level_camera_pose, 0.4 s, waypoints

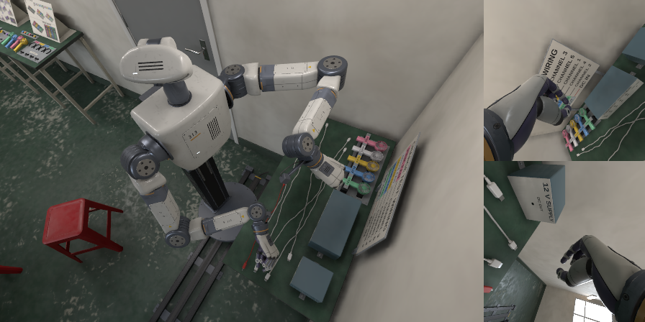R -43 1053 128, -44 57 -69, 82 -5 -57, 4, tips 16 33 123, 16 60 124, 6 43 73, -10 40 66, -21 39 59. L 210 804 366, 26 93 24, -73 2 68, 0, tips 16 -37 121, 17 -54 122, 6 -44 73, -10 -40 65, -21 -39 59. Base. Camera 1214, -10 86 50, 99 11 0
R489763282456557431582495443004t500500500i500500500m500500500r500500500l500500500 L553701342526593524427502568000t500500500i500500500m500500500r500500500l500500500 B500500500

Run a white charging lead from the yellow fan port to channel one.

R492771281456558431582495443011t499495501i499506501m500500501r500500501l500500501 L568723369539585537428503569010t499508503i498489504m500500502r500500502l500500501
